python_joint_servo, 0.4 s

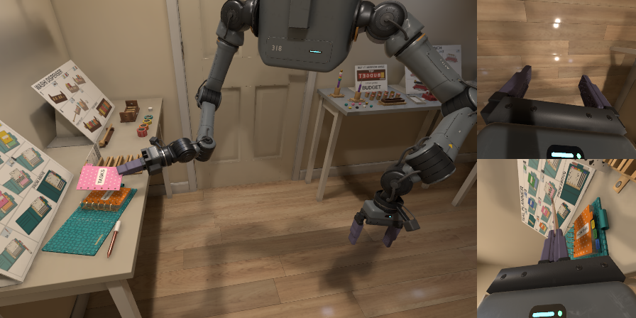R joints 6 21 -32 84 62 -18 -95, 582 -397 871, 81 -58 -6, -29 -31 -90, 2. L joints 16 55 -36 98 -68 -35 -51, 413 356 746, 15 -5 -99, 42 -90 11, 94. Torso joints 426. Base. Camera 1033 215 1361, -76 -35 -55, -42 91 1
right.servo_j([0.107, 0.373, -0.560, 1.468, 1.074, -0.311, -1.655])
right.gripper.move(0.002)
left.servo_j([0.288, 0.961, -0.621, 1.707, -1.193, -0.608, -0.886])
left.gripper.move(0.094)
torso.move(0.426)
base.move(0.000, 0.000, 0.000)

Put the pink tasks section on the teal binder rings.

right.servo_j([0.216, 0.170, -0.494, 1.266, 1.183, -0.309, -1.576])
right.gripper.move(0.000)
left.servo_j([0.287, 0.961, -0.621, 1.708, -1.193, -0.607, -0.885])
